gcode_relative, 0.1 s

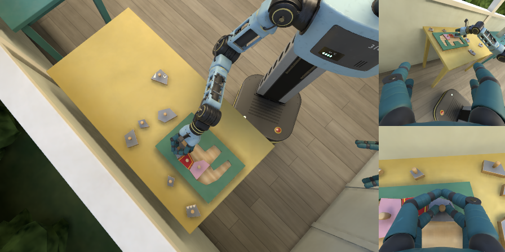R 575 -407 56, 65 -33 -68, -46 -89 0, 0, tips 19 -6 129, 19 6 128, -19 13 130, -19 -12 131. L 405 187 248, 37 -77 -52, -77 -57 30, 112, tips 19 66 131, 19 -66 131, -19 -66 131, -19 66 131. Base. Camera 656 -310 976, -20 -9 -97, -38 92 -1

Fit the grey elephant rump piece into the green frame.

T1 G91 G1 X0.0 Y0.0 Z0.0 A0.0 B0.0 C0.0 S9.5
T1 M100 (thumb) 0.0 -5.7 1.5
T1 M100 (index) 0.0 7.0 1.5
T1 M100 (middle) 0.0 7.1 1.5
T1 M100 (ring) 0.0 -7.6 2.0
